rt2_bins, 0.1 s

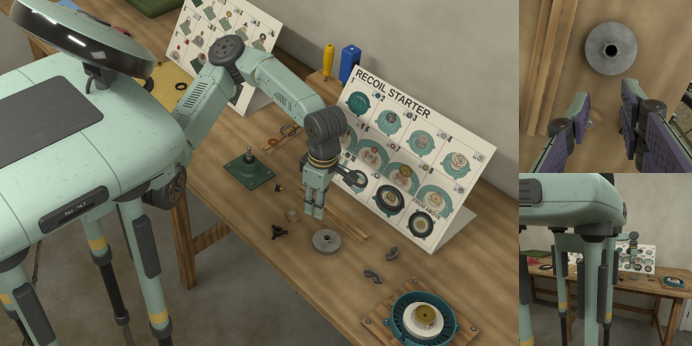R 509 -241 117, 0 -1 -100, -95 -32 0, 28. Base. Camera -199 -854 1163, 46 53 -71, 76 -65 0

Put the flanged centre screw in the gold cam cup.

0 128 144 122 128 128 128 196 128 128 128
